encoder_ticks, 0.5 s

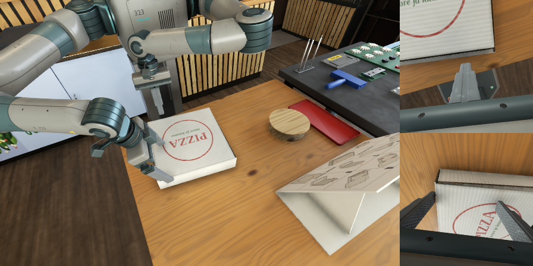R joints 82 49 -89 107 99 -72 158, 559 -181 71, -8 36 -93, -97 18 15, 128. L joints 90 -5 -97 125 -98 88 -59, 328 -110 82, 9 -1 -100, -17 -98 -1, 0. Torso joints 665. Base. Camera 952 -224 571, -63 28 -72, 46 89 -6
2976,2607,1040,3271,3172,1234,3841,128,3068,1990,950,3474,930,3048,1374,0,665,0,0,2048

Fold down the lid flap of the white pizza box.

2983,2623,1019,3324,3101,1274,3878,128,3069,1991,951,3472,931,3048,1372,0,664,0,0,2048
